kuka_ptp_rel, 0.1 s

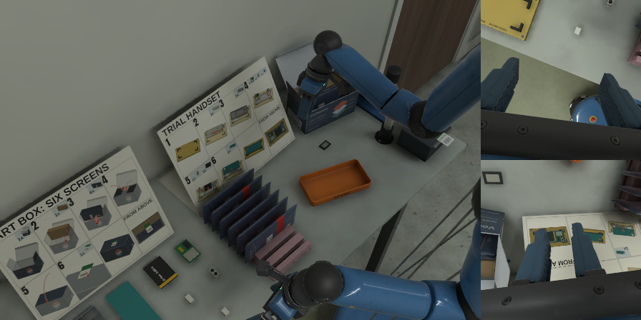R joints 22 10 98 15 -106 -6, 493 -319 207, 12 23 -97, 18 95 24, 28. L joints 18 -16 127 8 -83 146, 419 292 230, 47 0 -88, -26 -96 -14, 94. Torso joints 845. Base. Camera 311 774 1390, 20 -58 -79, -94 -33 0

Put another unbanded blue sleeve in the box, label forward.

R: PTP_REL {A1 -2.25, A2 -1.10, A3 0.39, A4 1.72, A5 1.95, A6 9.72}
